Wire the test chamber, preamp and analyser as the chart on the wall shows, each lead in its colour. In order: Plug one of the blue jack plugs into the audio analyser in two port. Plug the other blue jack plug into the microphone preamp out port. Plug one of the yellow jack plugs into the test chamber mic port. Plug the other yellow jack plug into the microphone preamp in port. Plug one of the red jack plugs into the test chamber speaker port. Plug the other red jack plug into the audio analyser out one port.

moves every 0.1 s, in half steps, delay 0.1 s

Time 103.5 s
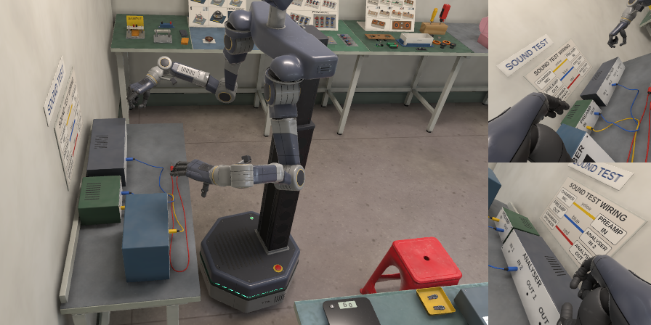C538 R400754662473590466444457430012t517528606i517567608m507544574r490540566l478539560e498742701 L472733524463590523577544453096t515512623i521394624m504394625r487393622l472396602e556737545

B492451492
B493456493
B494463494
B495470496
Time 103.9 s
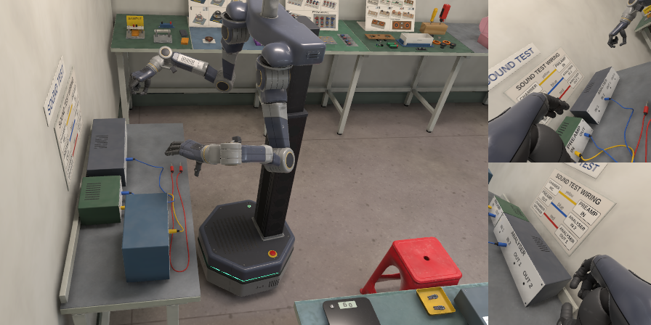C538 R396754687473590466442456431012t517528606i517567608m507544574r490540566l478539560e496742722 L466733547463590523576543451096t515512623i521394624m504394625r487393622l472396602e550737565

B497477497
B498485497
B499493498
hold
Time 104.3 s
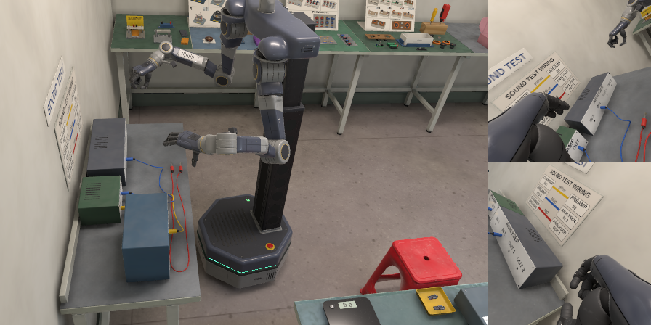C538 R395754698472590466441456432012t517528606i517567608m507544574r490540566l478539560e495742730 L463733557464590524575543450096t515512623i521394624m504394625r487393622l472396602e548737572

hold
hold
hold
hold
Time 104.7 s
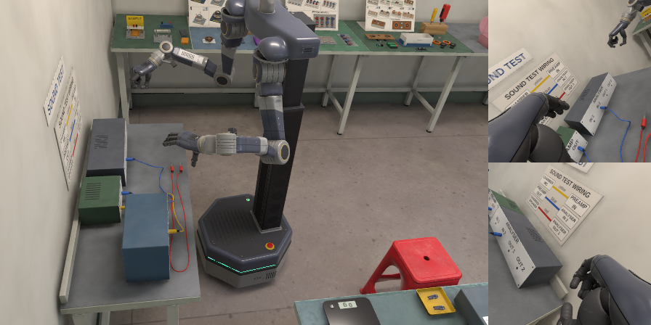C538 R395753697472590467442457431012t517528606i517567608m507544574r490540566l478539560e495742730 L463733556464590524575544451096t515512623i521394624m504394625r487393622l472396602e548737572

hold
Li499500500m500510500r500504501
Li497500500m500534493r500524499l501512505
Li495500500m501555471r501558481l505543504
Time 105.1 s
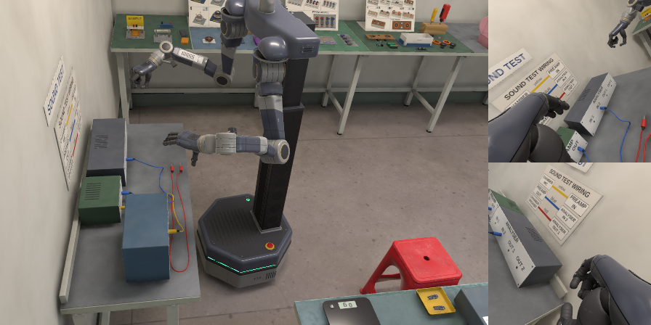C538 R395754697472590467442457432012t517528606i517567608m507544574r490540566l478539560e495742730 L463733556464590524575544450096t515512623i521394624m504399625r487395622l472396602e548737572

Li495500500m502550457r502561455l507563481
Lm502529460r503540449l506551455
Lm501509478l502524457
Lr501501487l500502476
